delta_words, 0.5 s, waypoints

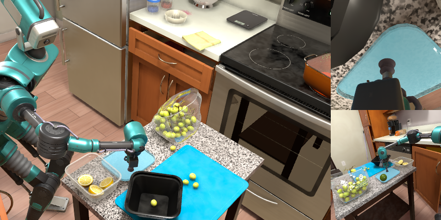R -43 1049 968, -5 100 0, -97 -5 -22, 0. Camera 1817, 5 61 79, 100 -8 0

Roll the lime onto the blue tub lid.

R left 1 down 5 tipright 3
